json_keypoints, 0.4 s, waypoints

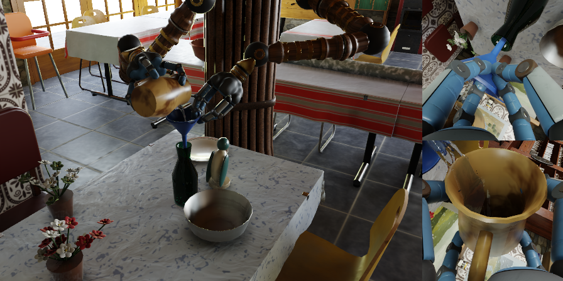R 606 -465 443, 91 29 -31, 40 -33 86, 120, tips 0 -62 178, 63 5 178, 2 77 179, -78 -6 179. L 534 -341 322, 8 -71 -70, -10 69 -72, 8, tips 0 9 177, 13 -1 179, -1 -19 180, -13 -1 179. Camera 1661 -555 816, -87 20 -45, 22 98 0
{"right": {"points": [497.3, -499.9, 480.5, 578.1, -442.3, 383.5, 633.8, -488.1, 502.9], "thumb": [0.0, -62.4, 177.5], "index": [62.7, 5.5, 178.1], "middle": [2.4, 76.7, 178.9], "ring": [-77.5, -5.9, 178.7]}, "left": {"points": [523.5, -255.4, 405.5, 532.0, -330.9, 311.5, 535.0, -350.5, 331.8], "thumb": [0.0, 9.4, 177.3], "index": [12.6, -1.3, 179.5], "middle": [-0.6, -18.6, 180.2], "ring": [-12.9, -0.9, 179.2]}}

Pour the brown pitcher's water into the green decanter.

{"right": {"points": [491.5, -494.7, 483.2, 580.0, -444.1, 394.5, 623.9, -479.5, 505.6], "thumb": [0.0, -30.2, 167.8], "index": [9.0, 0.1, 157.1], "middle": [-0.1, 24.2, 165.3], "ring": [-20.5, 0.3, 162.7]}, "left": {"points": [523.8, -255.2, 405.9, 532.8, -333.7, 315.0, 534.9, -347.5, 329.3], "thumb": [0.0, 7.8, 176.5], "index": [7.7, -3.5, 177.5], "middle": [-0.4, -10.4, 176.5], "ring": [-9.0, -3.4, 176.6]}}
